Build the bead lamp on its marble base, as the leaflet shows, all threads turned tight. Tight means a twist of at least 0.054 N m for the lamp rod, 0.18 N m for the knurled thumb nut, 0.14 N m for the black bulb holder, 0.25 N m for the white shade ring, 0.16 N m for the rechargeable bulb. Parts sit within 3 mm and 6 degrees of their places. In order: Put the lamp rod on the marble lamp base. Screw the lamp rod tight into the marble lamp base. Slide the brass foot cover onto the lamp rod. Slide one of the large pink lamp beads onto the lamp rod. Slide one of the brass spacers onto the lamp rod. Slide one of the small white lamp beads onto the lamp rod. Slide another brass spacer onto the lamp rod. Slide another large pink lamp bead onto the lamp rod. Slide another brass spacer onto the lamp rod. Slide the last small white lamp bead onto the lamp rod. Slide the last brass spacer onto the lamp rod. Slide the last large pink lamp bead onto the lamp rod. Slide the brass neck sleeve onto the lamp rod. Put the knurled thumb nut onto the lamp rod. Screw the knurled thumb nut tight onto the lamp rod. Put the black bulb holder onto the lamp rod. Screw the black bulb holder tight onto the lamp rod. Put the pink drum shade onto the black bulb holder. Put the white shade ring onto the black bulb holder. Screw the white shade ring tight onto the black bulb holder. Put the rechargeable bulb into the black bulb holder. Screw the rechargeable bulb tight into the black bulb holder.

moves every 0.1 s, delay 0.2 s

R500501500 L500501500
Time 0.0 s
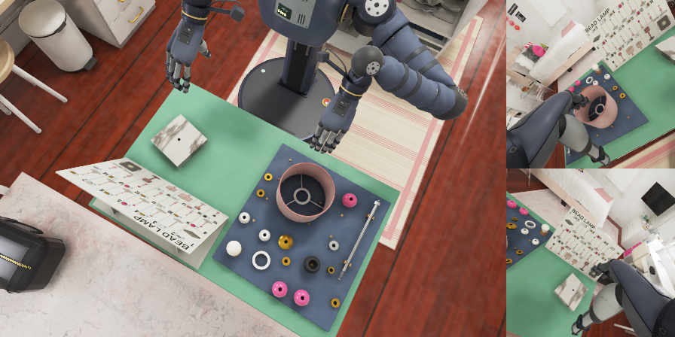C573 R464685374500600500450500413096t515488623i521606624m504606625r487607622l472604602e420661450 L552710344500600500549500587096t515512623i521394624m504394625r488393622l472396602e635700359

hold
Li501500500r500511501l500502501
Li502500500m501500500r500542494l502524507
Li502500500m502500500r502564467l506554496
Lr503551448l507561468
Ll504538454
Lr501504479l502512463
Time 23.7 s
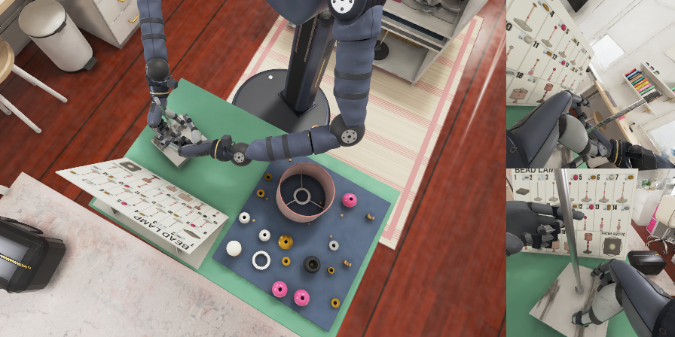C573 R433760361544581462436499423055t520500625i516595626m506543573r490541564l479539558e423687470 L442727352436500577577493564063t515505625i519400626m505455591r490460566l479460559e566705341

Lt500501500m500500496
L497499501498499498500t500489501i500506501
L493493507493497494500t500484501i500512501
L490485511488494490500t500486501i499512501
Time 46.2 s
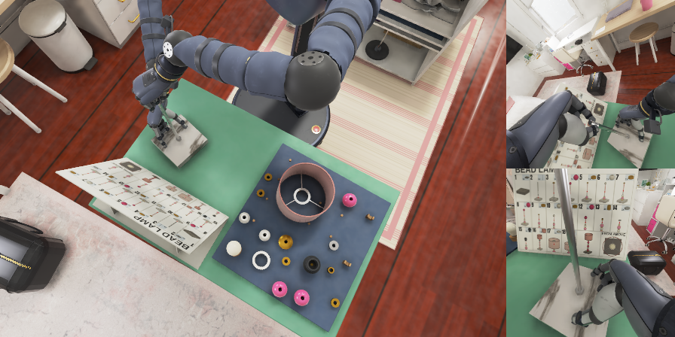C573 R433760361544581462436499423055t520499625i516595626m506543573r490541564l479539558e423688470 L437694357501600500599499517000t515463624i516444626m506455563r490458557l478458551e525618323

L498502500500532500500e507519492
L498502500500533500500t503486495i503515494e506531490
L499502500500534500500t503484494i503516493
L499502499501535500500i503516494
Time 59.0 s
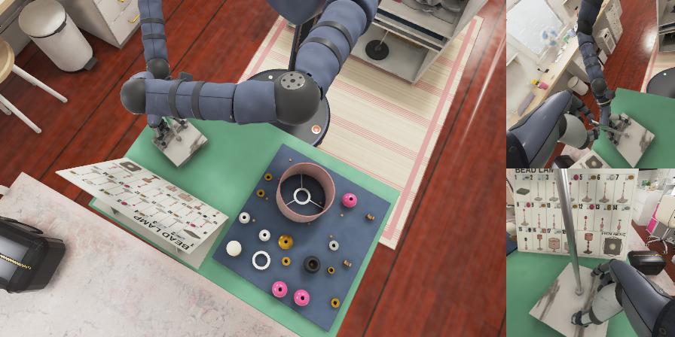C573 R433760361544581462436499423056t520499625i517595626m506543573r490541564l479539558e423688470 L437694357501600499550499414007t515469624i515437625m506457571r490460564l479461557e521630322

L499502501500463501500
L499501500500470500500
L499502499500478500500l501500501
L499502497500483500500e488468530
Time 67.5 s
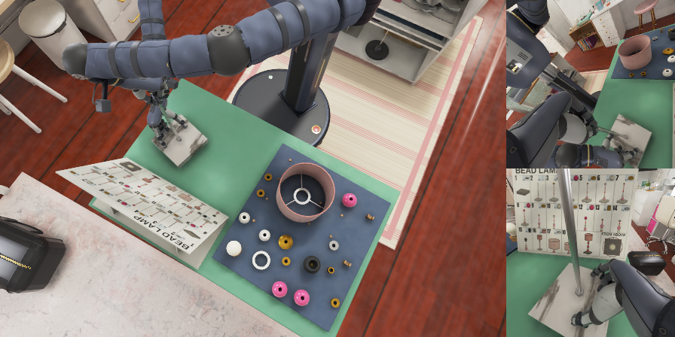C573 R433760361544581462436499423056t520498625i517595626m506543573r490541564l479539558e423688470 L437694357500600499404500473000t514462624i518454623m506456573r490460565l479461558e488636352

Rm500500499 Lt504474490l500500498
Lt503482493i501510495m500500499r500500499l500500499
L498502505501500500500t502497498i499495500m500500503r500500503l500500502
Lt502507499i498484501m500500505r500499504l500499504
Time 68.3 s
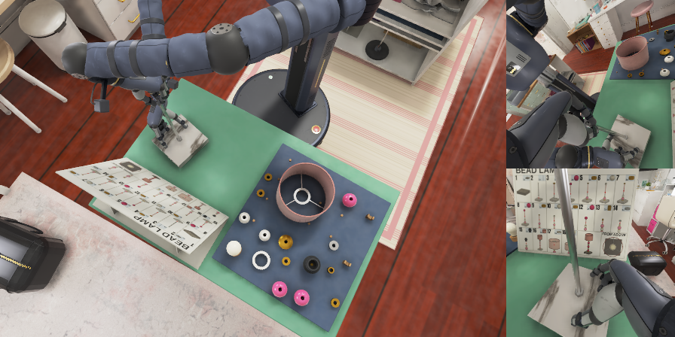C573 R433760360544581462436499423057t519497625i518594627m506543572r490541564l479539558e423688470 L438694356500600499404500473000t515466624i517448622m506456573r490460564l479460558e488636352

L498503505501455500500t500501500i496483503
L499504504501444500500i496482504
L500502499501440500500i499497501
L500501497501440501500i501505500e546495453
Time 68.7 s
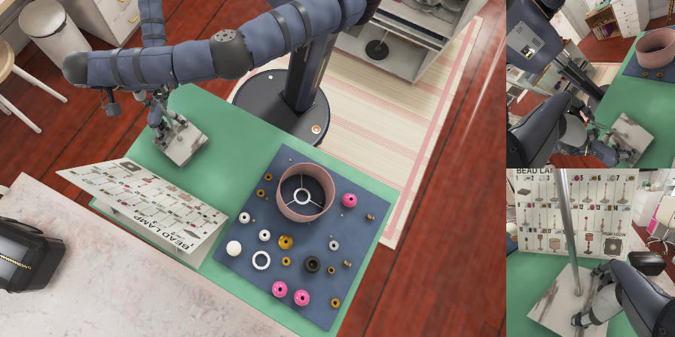C573 R433760361544581462436498423057t521497625i517595626m506543572r490541564l479539558e424688470 L437695358500600499418500443009t515469625i515434625m506456574r490460566l479461560e490637348

Rt494500500 L500501497501440501500i501508499
Ri498501500r500500501l500500501 L499502499501440500500e551486463
Rm500500501 L499501499501441501500
L499501499501444501500e545474479
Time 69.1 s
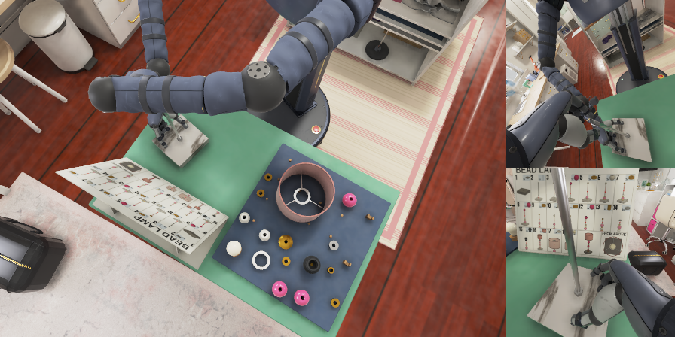C573 R433760361544581462436499423057t521497625i517595626m506543572r490541563l479539557e423688470 L437695358500600499490499400010t515470625i515434626m506456574r490460566l479461560e507637330

L500501499501447501500
L500502499502463501500
L499502499502484501500
hold
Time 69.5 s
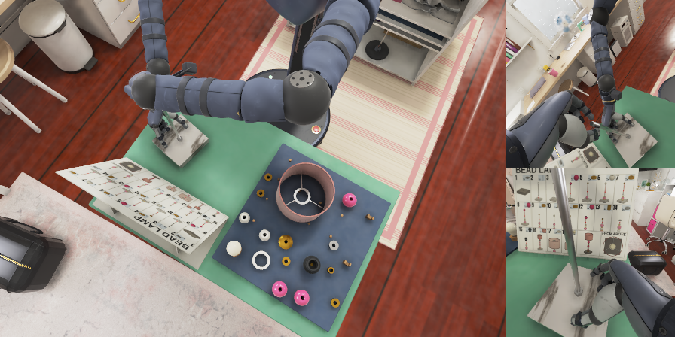C573 R433760361544581462436499423057t520497625i517595626m506543573r490541564l479539558e423688470 L437694358501600499566499425009t515470625i515436626m506456574r490460566l479461560e524627321

hold
hold
hold
hold
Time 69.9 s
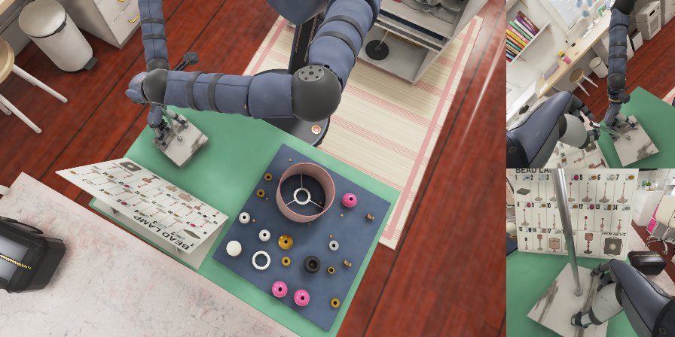C573 R433760361544581462436499423057t521497625i517595626m506543573r490541564l479539558e424688470 L437694358500600500576500435009t515470625i515436626m506456574r490460566l479461560e527624321

L500502498t500495500i501506500
L501502497e502494501
L501502497t500494500i501506500e502494501
Lt500494500i501506500e501497500
Lt500495500i501506500
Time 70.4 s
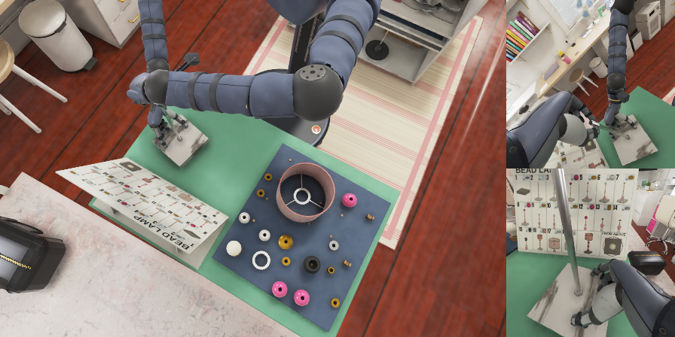C573 R433760361544581462436499423057t521497625i517595626m506543573r490541564l479539558e423688470 L438694357500600500576500435002t515466625i516441626m506456574r490460566l479461560e527623321

Lt500495498i500506498
Lt501487495i502513494m500500497r500500498l500500498
L499503498500502500500t503479491i504521490r500500497l501500497
L499503498500516500500t503477490i504522489m500500497
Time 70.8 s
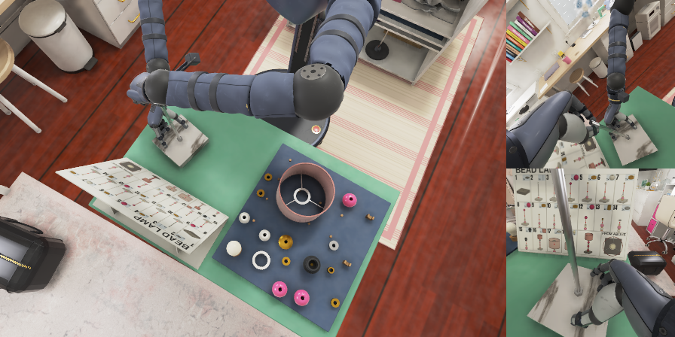C573 R433760361544581462436499423057t521497625i517595626m506543573r490541564l479539558e424688470 L438694357500600500576500435000t515464625i516443626m506456574r490460566l479461560e527623321

L499502498500531500500i505523490m500500497r500500497l501499497
L498502499500538500500t502478491i504523490m500500497r500500497e478523506
L498502499500539499500m500500497l500500498
L499502500500539499500t499479491m500500497r500500497l500500498
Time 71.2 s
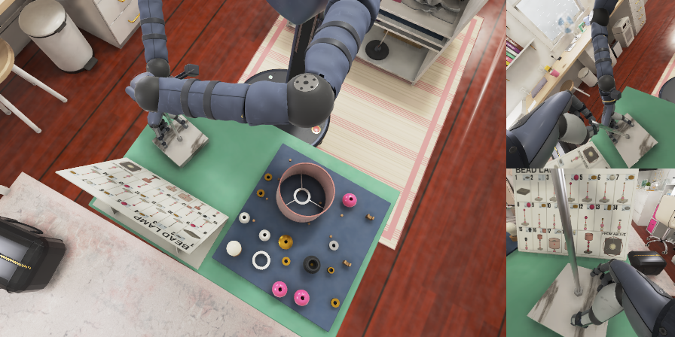C573 R433760361544581462436499423057t521497625i517595626m506543573r490541564l479539558e424688470 L438694357499600500554500416000t517462624i516443626m506456570r490460562l479460556e525629320

L499502499500537500500e468508518
L499502499500524500500t497479491m500500497r500499497l500499498
L500502499
Li503523489m500500497r500499498l500499498
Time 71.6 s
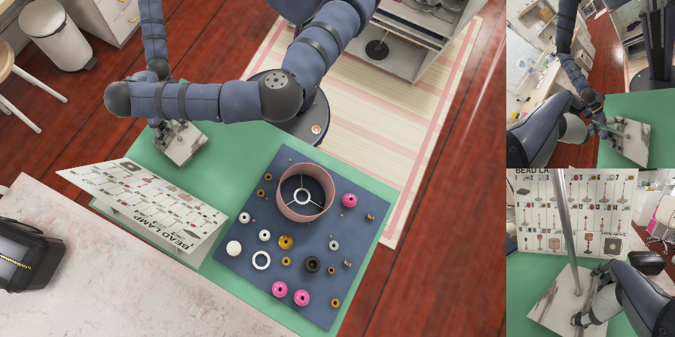C573 R433760361544581462436498423057t521497625i517595626m506543573r490541564l479539558e424688470 L438694357499600500503500400000t520462624i517444626m506456567r490460559l479460554e513636326

hold
Lt496484494i502518493
Lt499494498i501506498m500500501l500500501
Lt500501500i501499500r500500501
Lt500502500i501498500
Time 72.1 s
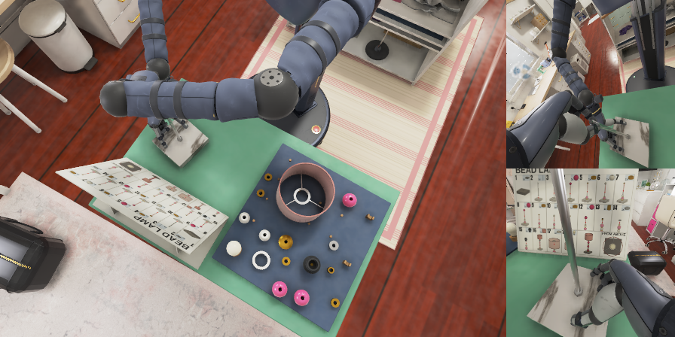C573 R433760361544581462436499423057t521497625i518595626m506543573r490541564l479539558e423688470 L438694357500600500500500400000t519462624i516444626m506456564r490459557l478459552e511636328

Lt500503500i501497500
L497502498t500504500i500496500
L496502498
Lt498502500i499498500m500501503r500500502l500500502
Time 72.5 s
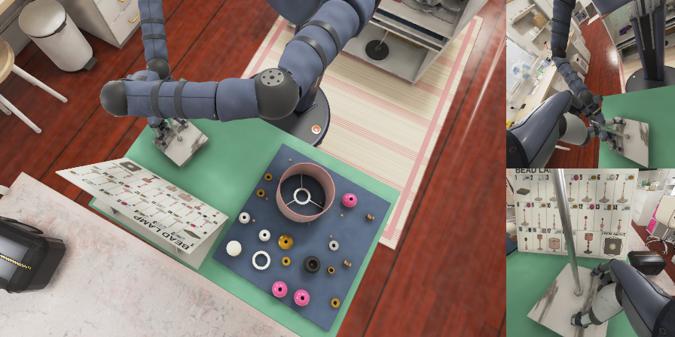C573 R433760361544581462436499423057t521497625i518595626m506543573r490541564l479539558e423688470 L438694357500600500500500400002t520465624i517441626m506456565r490459558l478459553e511636327

L498503499t497501500m500501505r500502503
Lt497500500m500500504r500501506l501502503
Lt497501500m500500502l501502503
Li499500500m500500502l500500503
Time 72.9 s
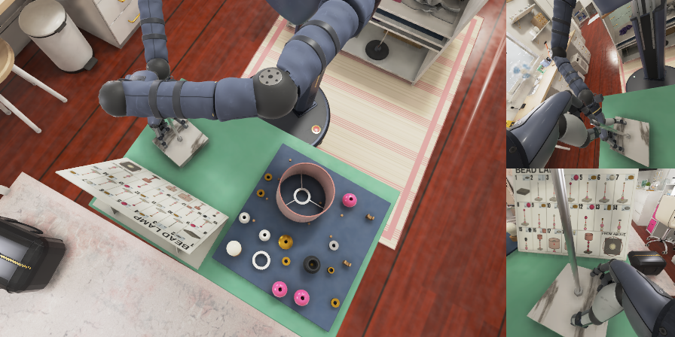C573 R433760361544581462436499423057t521497625i517595626m506543573r490541564l479539558e423688470 L437694357500600500500500400005t517468624i516438626m507457568r491460560l478459554e510636328

Lm500500502r500500502l500500503
Lt499496500i500506500m500500505r500500502l500500503
Lt500495500i501507500
L499502498t500495500i501507499
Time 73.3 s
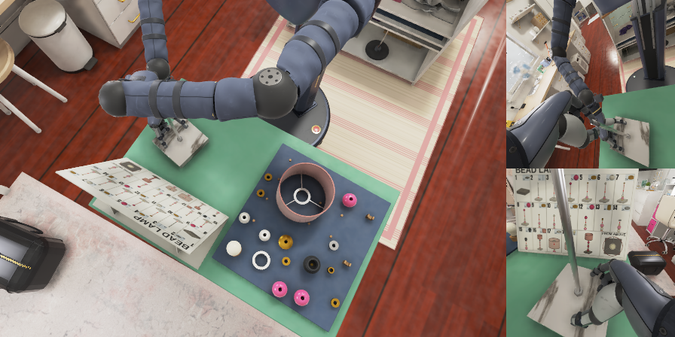C573 R433760361544581462436499423057t521497625i518595626m506543573r490541564l479539558e423688470 L437694357500600500500500400006t515468624i515438626m507457571r491460565l479460558e510636328

Lt500495500i501506499
Lt500497500i500502499
Lt501488496i502515495m500500498r500500499l500500499
Lt503476489i505527487m500500497r500500497l500500497
Lt505468483i508536480m500500497l501500497
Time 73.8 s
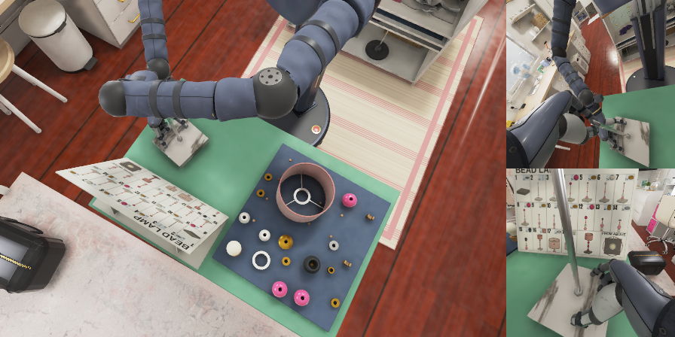C573 R433760361544581462436499423057t521497625i518595626m506543573r490541564l479539558e423688470 L437694357500600500500500400000t515463625i516443626m507457574r491460566l479461560e510636328

L499502498500502500500m500500497r500500497
L500502498500510499500m500500497r500500497l501499498
L502502496500519499500t507477488m500500497l500500498
L502502496500523500500m500500497r500500497l500500498
L501502497500524500500m500500497r499500497l500500498e481498517
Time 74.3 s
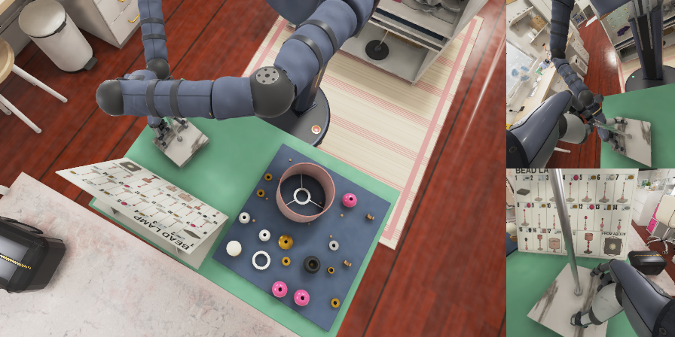C573 R433760361544581462436499423057t521498625i518595626m506543573r490541564l479539558e423688470 L436695358500600500490500400000t511453620i517449624m507457570r491460562l479460556e506638331

L501502497500524499500t509477488m500500497l500499498
L502501496499522499500m500500497r500499498l500499498
L502502495499514499500m500500497r500499498l500499498
Lm500499498l500499498
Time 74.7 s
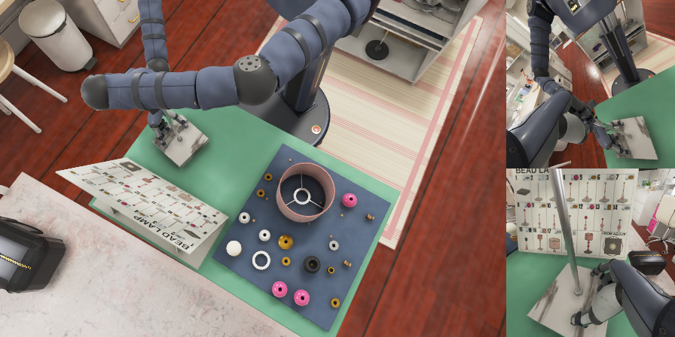C573 R433760361545581462436499423057t521498625i518595626m506543573r490541564l479539558e423688470 L436695358499600501461500408000t510453620i517449624m507457566r490460559l479460554e500638336

Lr500499499
Lt509480490i506528484m500499498r500499499l500499498
Lt507485492i505523488r500499498
Lt507494496i504513494m500501501r500500501l500501501
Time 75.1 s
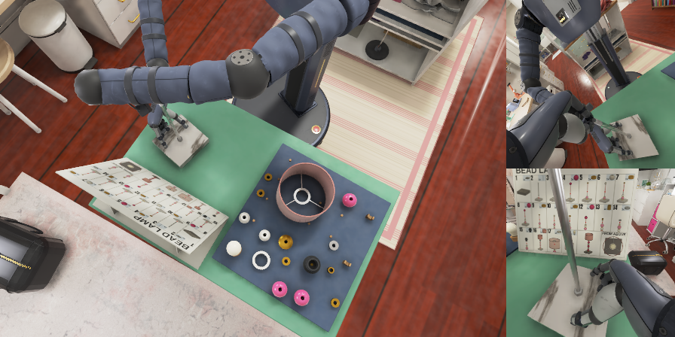C573 R433760361545581462436499423057t521498625i518595626m506543573r490541564l479539558e423688470 L437694358500600500450500413000t509452620i517449624m507456563r490459557l478458551e498638339

Lt505511501i501495500m500500505r500501504l501501503
Lt503523503i498483501m500500508r500501509l501502506
L501502493500499500500t501524504i492478502m500500506
L500501495t502517503i494483501m499500506
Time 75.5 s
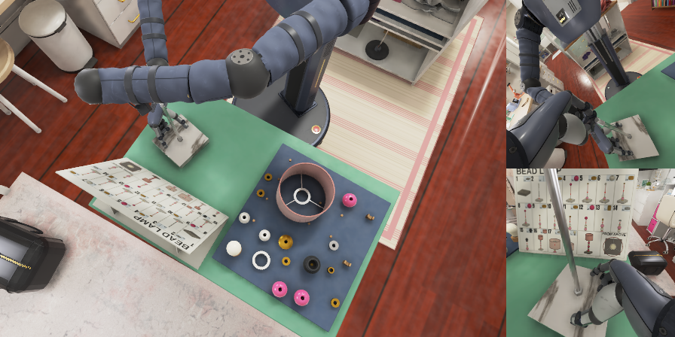C573 R433760361545581462436499423057t521498625i518596626m506543573r490541564l479539558e423688470 L437694359500600500450500413000t513456620i523448625m507456566r490459559l478459552e497638339

L499499499t501506501i497494500m500501505r500500502l500500502
L498490500t500501501i499501500m500500504r500500502
L498480499l500500502
Rm500500499 L499476499i500502500
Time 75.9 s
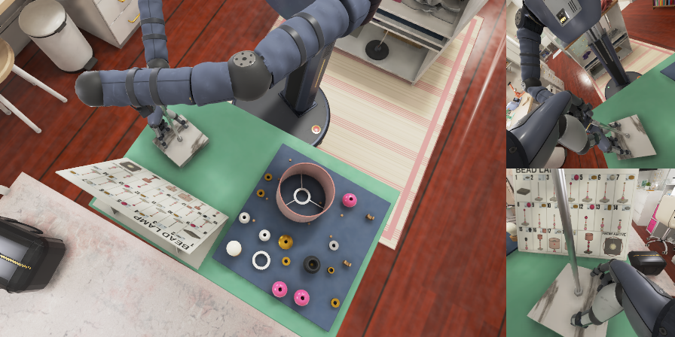C573 R433760361544581462436499423057t521497625i517595626m506543573r490541564l479539558e423688470 L437693357500600500451500413020t515477624i515428626m506457573r490460565l479460557e498638338

L500479499t500499500
L499489499l500500501
hold
Ll500501501
